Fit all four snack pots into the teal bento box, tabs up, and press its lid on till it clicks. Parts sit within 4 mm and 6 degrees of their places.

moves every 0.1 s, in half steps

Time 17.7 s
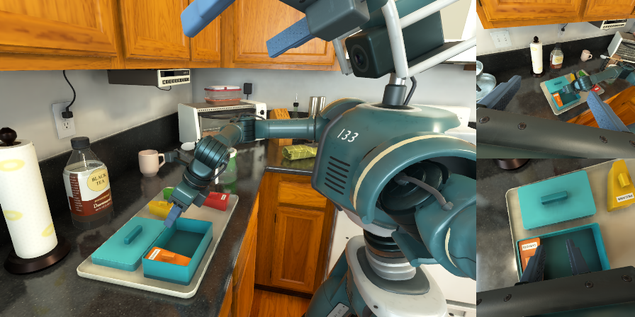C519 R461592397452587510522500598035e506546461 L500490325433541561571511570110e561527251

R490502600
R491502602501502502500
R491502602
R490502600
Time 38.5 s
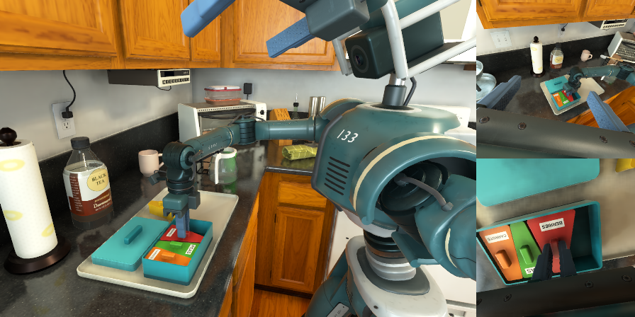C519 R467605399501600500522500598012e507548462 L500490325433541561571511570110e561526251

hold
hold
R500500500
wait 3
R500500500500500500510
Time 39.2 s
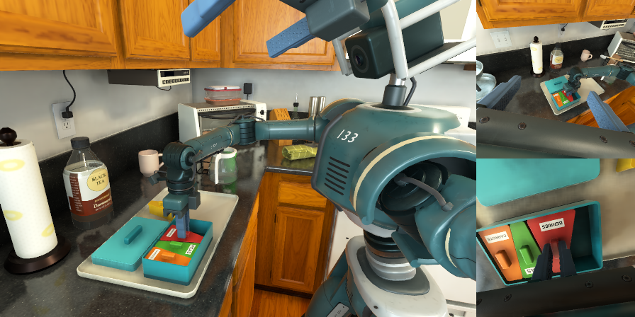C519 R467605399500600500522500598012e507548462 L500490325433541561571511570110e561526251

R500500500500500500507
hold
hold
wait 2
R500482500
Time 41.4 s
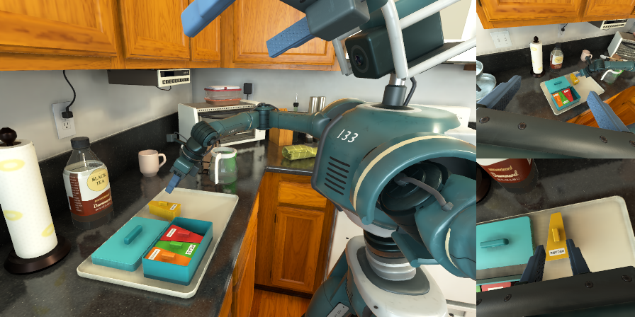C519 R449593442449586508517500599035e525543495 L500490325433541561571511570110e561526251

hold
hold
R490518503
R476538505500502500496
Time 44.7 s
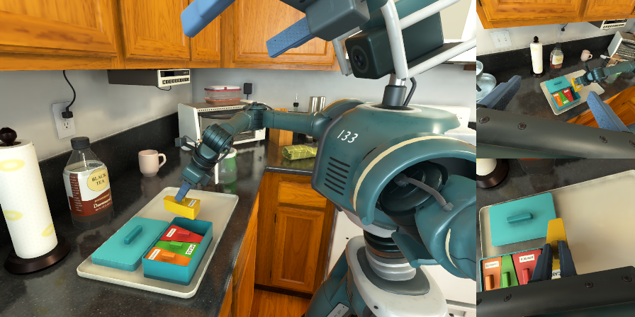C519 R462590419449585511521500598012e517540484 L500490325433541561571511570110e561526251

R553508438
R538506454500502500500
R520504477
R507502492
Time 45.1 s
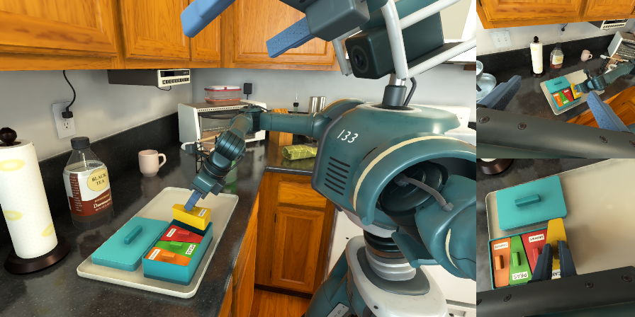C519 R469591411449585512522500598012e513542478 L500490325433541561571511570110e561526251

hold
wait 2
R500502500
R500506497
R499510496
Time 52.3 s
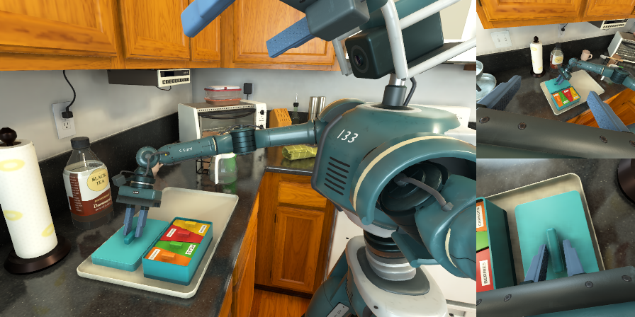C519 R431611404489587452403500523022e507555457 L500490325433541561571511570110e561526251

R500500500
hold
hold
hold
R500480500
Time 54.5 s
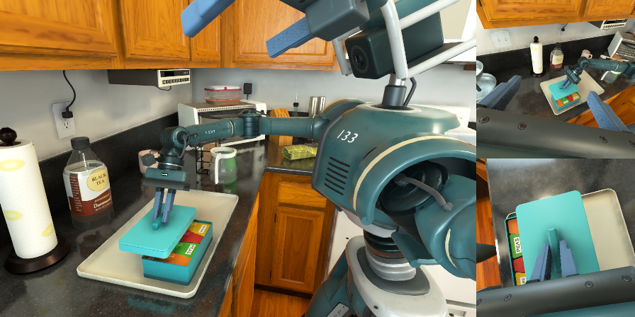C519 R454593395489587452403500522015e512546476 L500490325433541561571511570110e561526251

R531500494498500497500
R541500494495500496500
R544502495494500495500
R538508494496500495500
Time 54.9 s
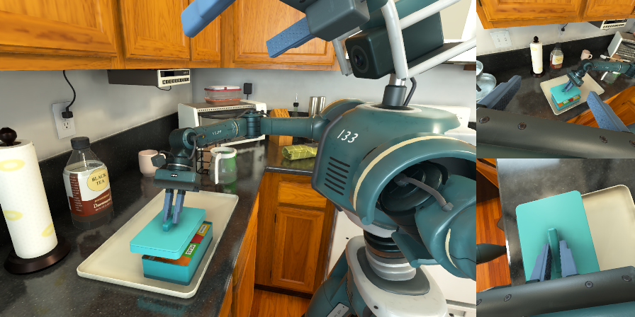C519 R461593394491585449403503522015e514547480 L500490325433541561571511570110e561526251

R526510495498500497500
R515512496
R504512499
R500510500
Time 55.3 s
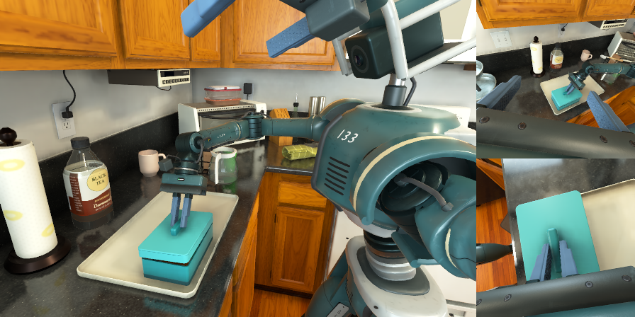C519 R465596393492585448403505522015e515549481 L500490325433541561571511570110e561526251

R500508500
R500504497
R504502495
R505500494
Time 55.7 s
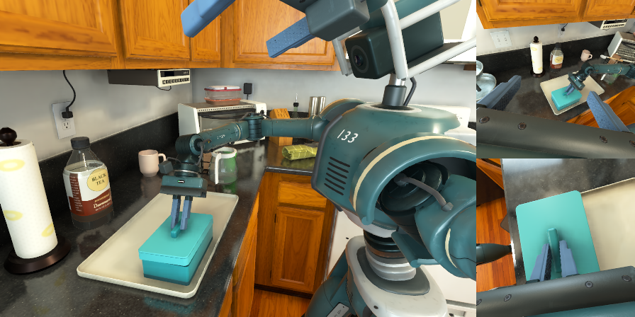C519 R465597393492585448403505522015e515549481 L500490325433541561571511570110e561526251

R505500494
R502502496501500502500
R501504494502500503500
R502504496504500505500
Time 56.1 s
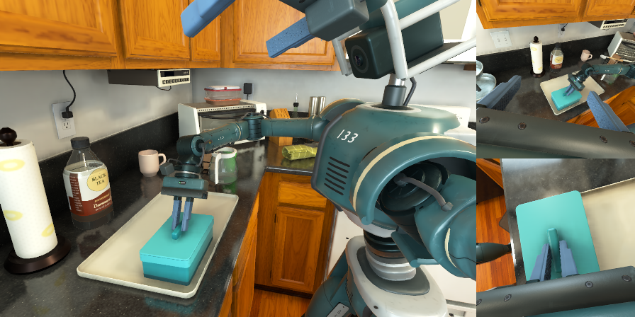C519 R466598392491586450403503522015e515549481 L500490326433541561571511570110e561526251

R500504497504500505500
R500502497502500503500
R499502498
hold
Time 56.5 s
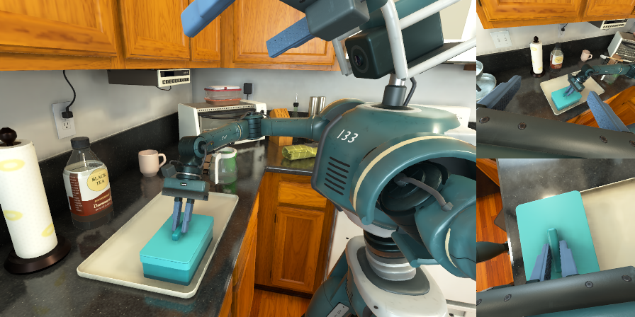C519 R466598392489587452402500522015e515548480 L500490326433541561571511570110e561526251

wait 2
R500504500
R500510500
R500514500
R500518500
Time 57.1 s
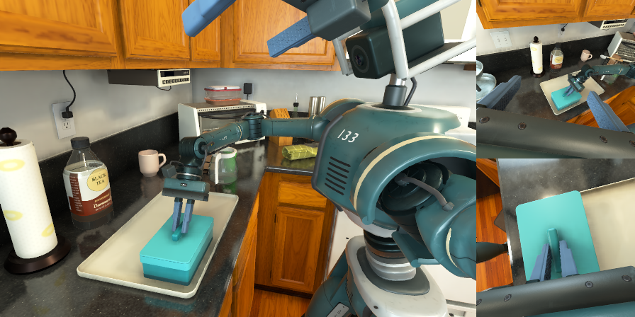C519 R466599392489587451402500522015e515549481 L500490326433541561571511570110e561526251

R500522500
R500528500
R500532500
R499534498
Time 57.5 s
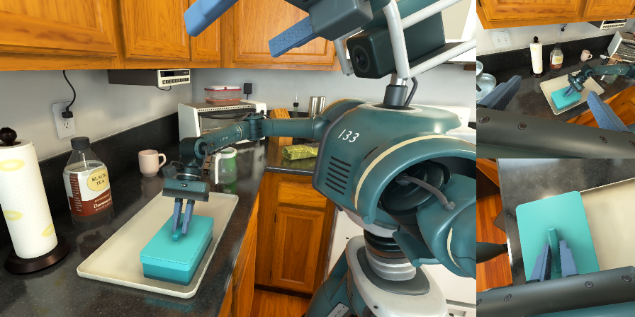C519 R466599392489586451402500522015e515549481 L501490326433541561571511570110e561526251

R499536498
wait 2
R499520498
R500508500
R499500498
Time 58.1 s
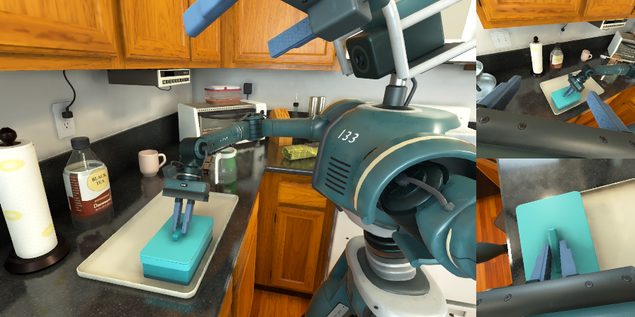C519 R466599392489586450402500522015e515549481 L500490326433541561571511570110e561527251

R499496498
R499494498
hold
hold
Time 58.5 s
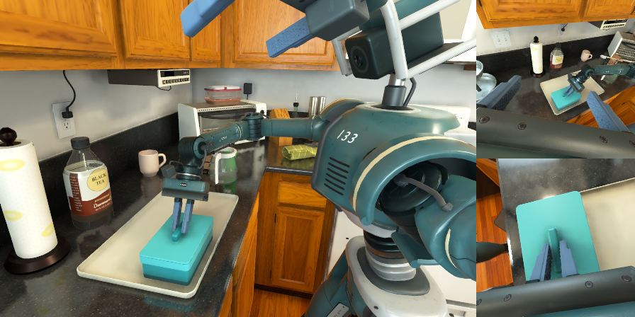C519 R466599392489587451402500522015e515549481 L500490325433541561571511570110e561526251

hold
R500500500
R500504500501500502515
hold
hold
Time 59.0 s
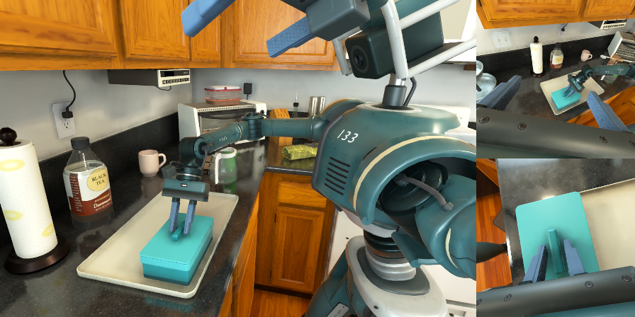C519 R466599392489587451402499522030e515549481 L500490325433541561571511570110e561526251

hold
R501500504500500500505
R503486510
R506468518500500500509
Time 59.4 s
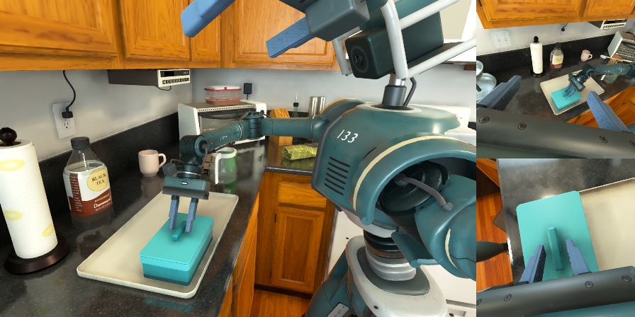C519 R466597393489587452402499522039e515548481 L500490325433541561571511570110e561526251

R511450524
R518438527500500500509
R530430523
R539428516500500500509
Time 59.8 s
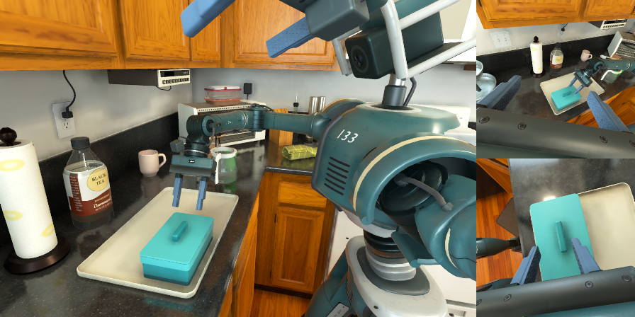C519 R471583399488587451402499522057e518542487 L500490325433541561571511570110e561526251

R544432509
R542438506502500499509
R535450504
R524464502e508474507
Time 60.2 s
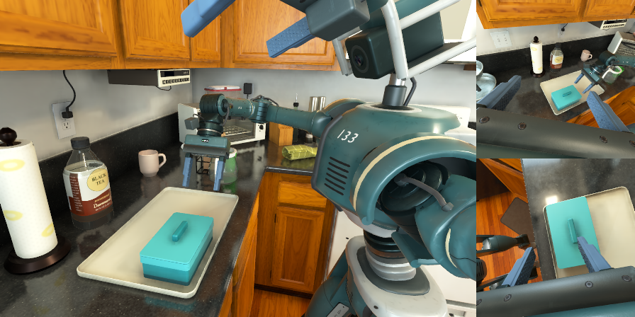C519 R480571400489587452402499522071e522536491 L500490325433541561571511570110e561526251

R513482500499500498500
hold
R500500500
hold
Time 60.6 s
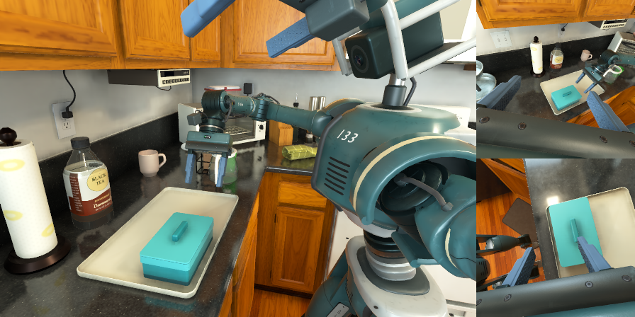C519 R481569400489587451402500522071e522534491 L500490325433541561571511570110e561526251

hold
hold
hold
hold
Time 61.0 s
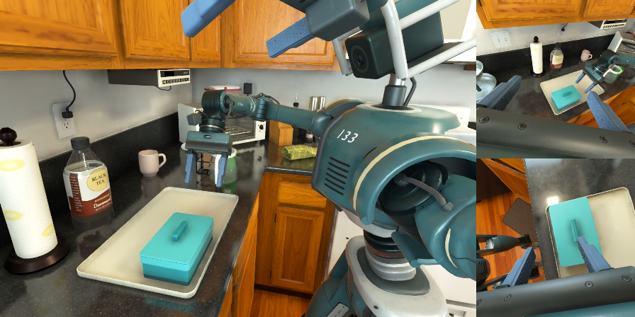C519 R481569400489587451402500522071e522534491 L500490325433541561571511570110e561526251

hold
hold
hold
hold
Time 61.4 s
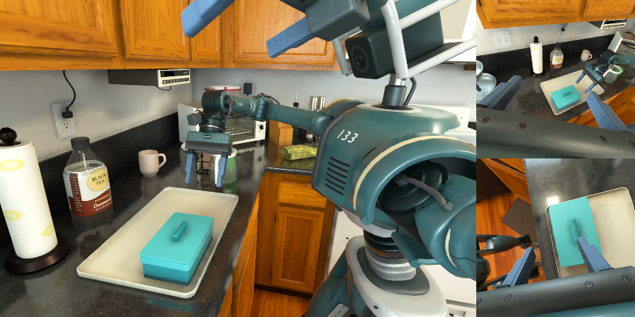C519 R480569400489587451402500522071e522534491 L500490325433541561571511570110e561526251

done
